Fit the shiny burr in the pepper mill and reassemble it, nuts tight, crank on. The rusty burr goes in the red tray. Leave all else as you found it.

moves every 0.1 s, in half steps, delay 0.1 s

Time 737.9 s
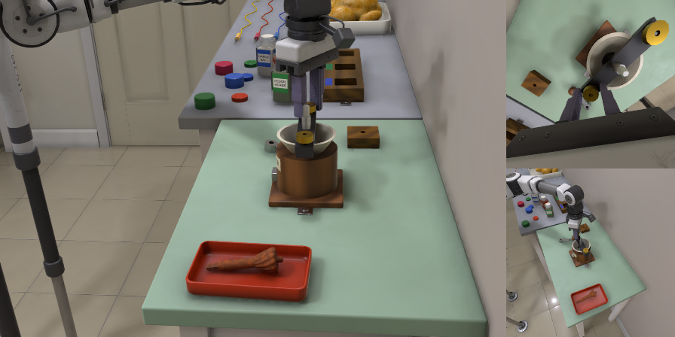C527 R518600501500600500436500424033e475554579

R500500500500412500500e500500500
R500500500500392500500
R500500500500390500500
R500498500500390500500
R500500500500388500500
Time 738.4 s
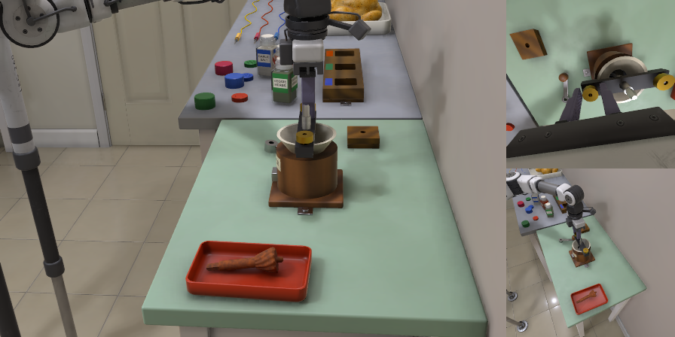C527 R518600501500600500514500401033e475553579

R500500500500388500500
R500500500500388500500
R500500500498388499500e500494500
R500500500498390499500
R500500500500390500500
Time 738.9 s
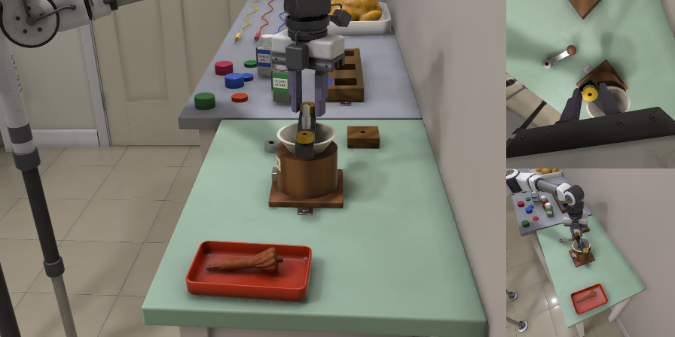C527 R518600501500600500593500463033e474550579

R500500500500388500500
R498500499500388500500
R500500500500388500500
R500498500500388500500e497496503
R500498500498390499500
